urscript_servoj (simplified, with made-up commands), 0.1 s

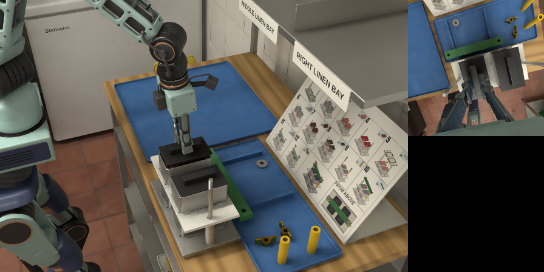R joints 53 17 18 113 -2 46 -34, 400 -258 196, 10 0 -99, -1 -100 0, 17. Torso joints 421. Base. Camera 102 -1122 970, 29 72 -64, 93 -37 0
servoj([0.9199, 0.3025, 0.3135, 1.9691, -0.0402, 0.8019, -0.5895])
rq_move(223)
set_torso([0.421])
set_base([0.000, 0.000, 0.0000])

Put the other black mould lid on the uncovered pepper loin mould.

servoj([0.9145, 0.3185, 0.3091, 1.9804, -0.0465, 0.7749, -0.5848])
rq_move(234)
set_base([0.000, 0.000, -0.0001])
